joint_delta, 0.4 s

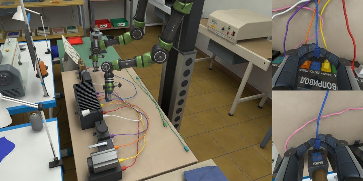R joints 22 2 74 -32 -65 -99, 435 -401 859, 5 15 -99, 2 99 15, 7, tips 0 -14 145, 12 9 146, -12 12 148. L joints -28 10 67 -30 -87 -64, 473 55 875, 3 -15 -99, 14 98 -15, 8, tips 0 12 144, 12 -12 146, -12 -13 147. Torso joints 845. Base. Camera 822 1160 1768, -37 -73 -58, -90 43 4

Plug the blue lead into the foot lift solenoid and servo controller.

R503504490501514494493t500521490i500486493m500481491 L497508483502512502492t500481491i500514494m500518492 B500500500
